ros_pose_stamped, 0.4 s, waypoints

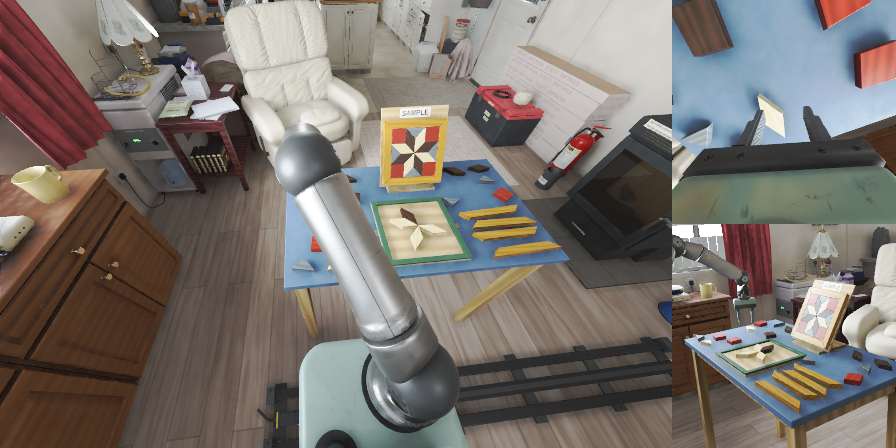R 618 149 64, 0 0 -100, -94 35 0, 54. Base. Camera 8 144 689, 62 -6 -78, -10 -99 0
pose: {position: {x: 0.6177, y: 0.1495, z: 0.0643}, orientation: {x: 0.570, y: -0.821, z: 0.000, w: 0.000}}
gripper: {position: 0.0544}
base: {forward: 0.0000, left: 0.0000, turn_left: 0.000}

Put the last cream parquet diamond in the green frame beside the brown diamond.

pose: {position: {x: 0.6178, y: 0.1487, z: 0.0643}, orientation: {x: 0.570, y: -0.821, z: -0.001, w: 0.000}}
base: {forward: -0.0001, left: 0.0151, turn_left: 0.000}
